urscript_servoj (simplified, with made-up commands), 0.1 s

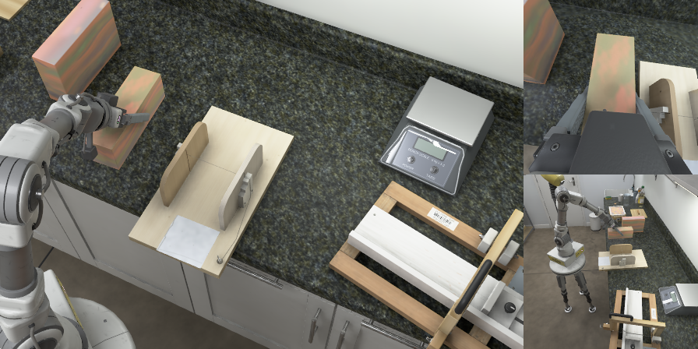R joints -6 12 47 123 -70 19 75, 390 370 151, 54 39 -75, 59 -81 0, 67. Torso joints 278. Camera 185 -552 1298, 27 46 -85, 85 -52 -1
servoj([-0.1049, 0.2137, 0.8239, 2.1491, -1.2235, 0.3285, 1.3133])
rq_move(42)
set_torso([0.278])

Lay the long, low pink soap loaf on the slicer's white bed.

servoj([0.0718, 0.1093, 0.8992, 2.1230, -0.8859, 0.3463, 1.0313])
rq_move(74)
